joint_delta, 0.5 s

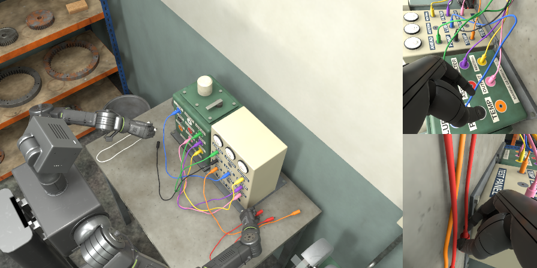R joints 26 35 -21 64 98 -49 -139, 623 -291 4, 80 5 -60, -6 100 0, 5, tips 13 26 104, 13 52 105, 5 36 62, -8 34 56, -18 33 50. L joints 15 61 -27 141 33 -57 -24, 460 197 186, 69 25 -67, -34 94 0, 9, tips 12 -24 104, 13 -55 105, 5 -36 62, -8 -34 56, -18 -33 50. Torso joints 791. Base. Camera 73 -689 1464, 35 47 -81, 80 -60 -1

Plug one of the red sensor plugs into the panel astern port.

R500500500500500500501495t500506499i500495500m500500499r500500500l501500500 Lt500500500i500500500m500500500r500500500l500500500 B500500500
